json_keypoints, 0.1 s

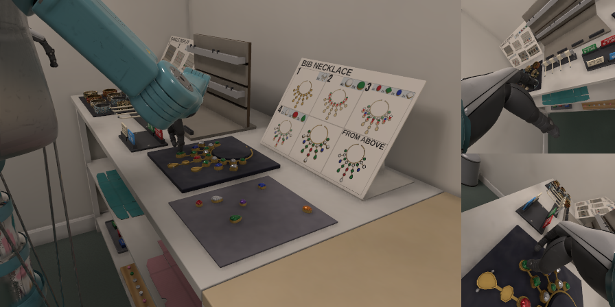R 461 -182 38, 0 -1 -100, 50 87 -1, 13, tips 15 27 124, 15 67 125, 7 43 74. L 372 283 238, 0 0 -100, -100 0 0, 96, tips 15 12 123, 21 -106 124, 4 -106 125. Base. Camera -297 -807 418, 80 47 -39, 51 -86 0
{"right": {"points": [461.1, -181.7, 157.7, 452.3, -196.9, 37.8, 468.9, -167.9, 37.6], "thumb": [15.1, 26.6, 124.5], "index": [15.5, 66.7, 125.3], "middle": [6.6, 43.4, 74.0]}, "left": {"points": [371.8, 283.3, 358.0, 313.8, 283.3, 238.0, 429.8, 283.3, 237.9], "thumb": [15.2, 12.0, 123.1], "index": [21.2, -105.7, 124.2], "middle": [4.1, -106.2, 125.3]}, "base": [0.0, 0.0, 0.000]}

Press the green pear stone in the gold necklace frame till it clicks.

{"right": {"points": [449.1, -194.5, 172.7, 440.4, -208.3, 52.7, 458.5, -181.1, 52.7], "thumb": [15.1, 26.7, 124.6], "index": [15.4, 66.4, 125.3], "middle": [6.6, 43.5, 73.7]}, "left": {"points": [372.0, 283.2, 358.3, 313.9, 283.3, 238.3, 429.9, 283.2, 238.2]}}
